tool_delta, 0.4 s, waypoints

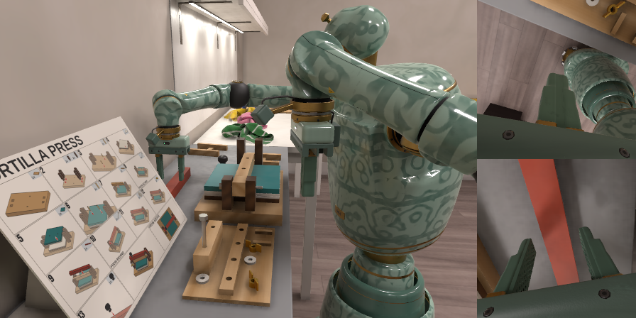R -203 339 959, 0 100 0, -99 0 10, 50. L 117 217 544, 1 100 0, -2 0 100, 0. Base. Camera 397, 0 29 96, 100 1 0

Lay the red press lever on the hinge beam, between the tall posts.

R492499538500500499500 L500499501500501500500 B500500500
